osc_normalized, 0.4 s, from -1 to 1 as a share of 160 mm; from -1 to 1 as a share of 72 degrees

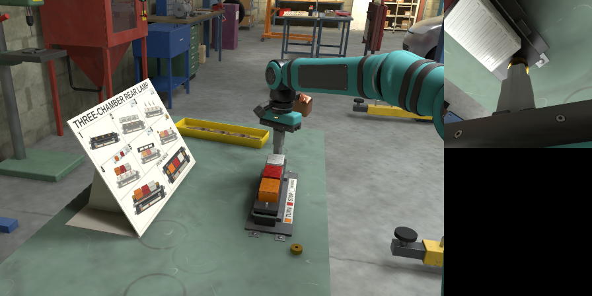R 234 -641 89, 0 1 -100, 65 -76 -1, 0. Camera 604 386 546, -18 -90 -39, -98 18 3

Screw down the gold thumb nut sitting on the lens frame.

[0.002, 0.002, -0.002, 0.002, -0.003, 0.621, 0.99]
